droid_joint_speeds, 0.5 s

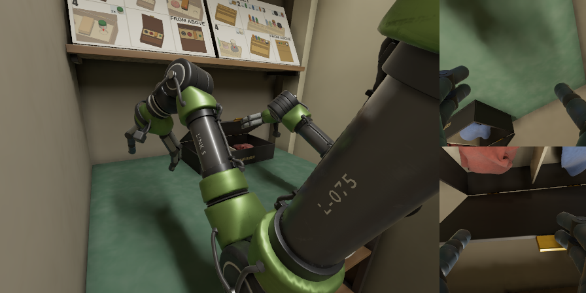R joints -14 20 102 -53 -73 -61, 746 -164 184, 90 4 -43, -5 100 0, 100, tips 0 -60 146, 12 58 147, -12 58 147. L joints 2 15 123 -28 -87 -138, 602 285 152, 37 -1 -93, 60 76 24, 100, tips 0 59 145, 12 -58 146, -12 -58 147. Torso joints 525. Base. Camera 76 388 355, 82 -48 -31, -49 -87 4

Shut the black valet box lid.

[-0.01, -0.05, -0.11, 0.08, -0.24, -0.14, 0.21, 0.000, 0.000, 0.000, 0.000, 0.000, 0.000, 0.000, 0.003, 0.000, 0.00, 0.00, 0.00, 0.00, 0.00, 0.00, 0.20, 0.000, 0.000, 0.000, 0.000, 0.000, 0.000, 0.000, 0.000, 0.000, 0.000, 0.000, 0.000, 0.000]
